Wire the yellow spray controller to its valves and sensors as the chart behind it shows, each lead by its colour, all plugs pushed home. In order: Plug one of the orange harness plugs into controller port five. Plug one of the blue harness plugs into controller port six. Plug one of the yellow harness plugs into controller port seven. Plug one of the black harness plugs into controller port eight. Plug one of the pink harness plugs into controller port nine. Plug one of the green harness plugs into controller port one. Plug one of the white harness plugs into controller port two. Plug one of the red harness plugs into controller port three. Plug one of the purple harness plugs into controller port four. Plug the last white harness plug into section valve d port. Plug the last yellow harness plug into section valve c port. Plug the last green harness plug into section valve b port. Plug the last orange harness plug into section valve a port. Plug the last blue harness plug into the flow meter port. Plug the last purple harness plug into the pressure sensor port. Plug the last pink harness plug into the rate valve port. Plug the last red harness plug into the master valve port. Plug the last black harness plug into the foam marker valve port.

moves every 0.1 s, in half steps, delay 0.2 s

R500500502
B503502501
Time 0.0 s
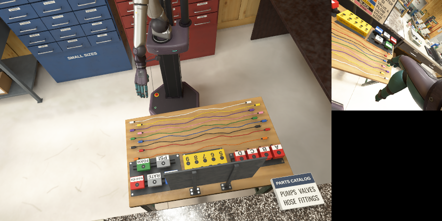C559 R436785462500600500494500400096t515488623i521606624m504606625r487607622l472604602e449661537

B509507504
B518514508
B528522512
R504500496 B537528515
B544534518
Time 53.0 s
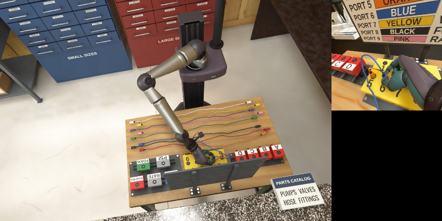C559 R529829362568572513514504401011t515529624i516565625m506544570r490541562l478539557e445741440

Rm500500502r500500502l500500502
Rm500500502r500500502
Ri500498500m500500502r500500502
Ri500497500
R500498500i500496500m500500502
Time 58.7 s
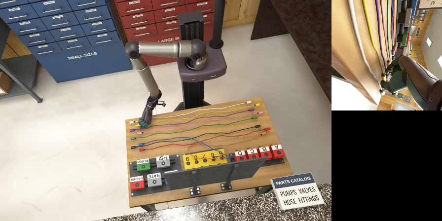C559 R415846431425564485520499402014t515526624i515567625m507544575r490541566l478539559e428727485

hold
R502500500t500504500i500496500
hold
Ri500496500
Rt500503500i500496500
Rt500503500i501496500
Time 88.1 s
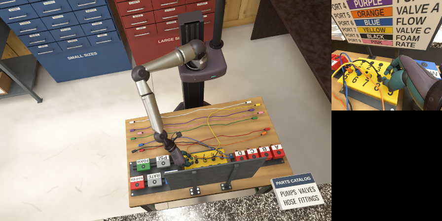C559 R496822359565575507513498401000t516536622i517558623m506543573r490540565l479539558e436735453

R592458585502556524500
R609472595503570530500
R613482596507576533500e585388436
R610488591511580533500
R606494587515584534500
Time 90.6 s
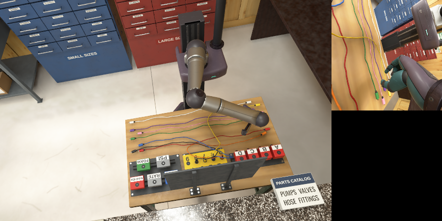C559 R582820424531592524439500579012t515528624i516565625m506543574r490540566l479539560e504742407

R616548586511570469500
R611556579507554475500
R588560561504532484500
R562558542
R534542521
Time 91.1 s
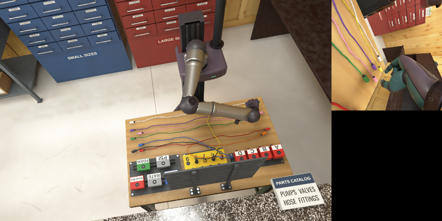C559 R605829440557582511482500598012t515528624i516565625m506543574r490540566l479539560e502756408

R515524510
hold
hold
hold
hold
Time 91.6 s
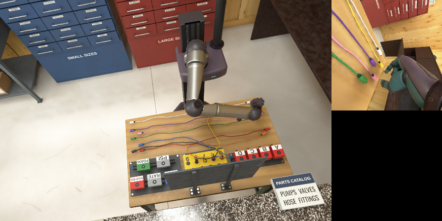C559 R611835444559580508486500599012t515528624i516565625m506543574r490540566l479539560e505760408

hold
hold
R496498500
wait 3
R498502502500500498500
R504518500501502486500
R508536499503502474500
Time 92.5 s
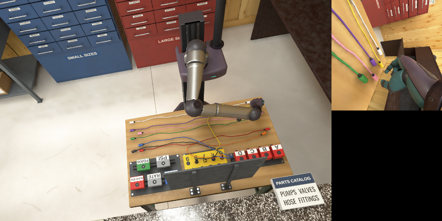C559 R611835443559580508486500599012t515528624i516565625m506543574r490540566l479539560e505760408

R508546499504502464500
R504548498504500462500
R502542500503500472500
R500536500
R500528502501500494500
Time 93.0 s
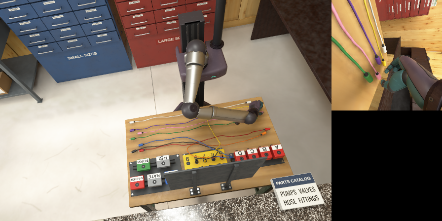C559 R613842443573568510487500599012t515528624i516565625m506543574r490540566l479539560e498776414

R498520502
R498512502
hold
hold
hold
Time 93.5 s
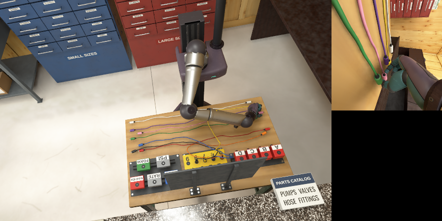C559 R613847443576564510487500599012t515528624i516565625m506543574r490540566l479539560e498780415

Rt500505500i500495500
hold
Rt500505500i500495500
Rt500504500i501494500
Rt500504500i501494500
Rt500502499i500496499
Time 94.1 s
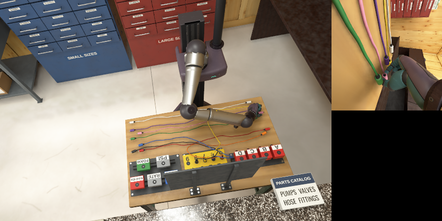C559 R613847443576564510487500599005t515532624i515561626m506543574r490540566l479539560e498780415

Rt501507498i501492497m500500498r500500499l500500499
Rt501512496i502487495m500500497r500500497l501500497
Rt501508498i501492497m500500497
Rt501506498i501494498m500500497r500500497
Rm500500497r500500497l500500498
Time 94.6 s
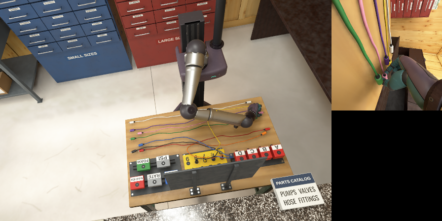C559 R613847443576564510487500599003t515533624i516559626m506544572r490540564l479539557e498780415

Rm500500497l500500498
Rm500500497r500500497l500500498
hold
Rm500500497r499501498l500501498
R496484500
R492456497
R481418486497488506500r500501499l500501499
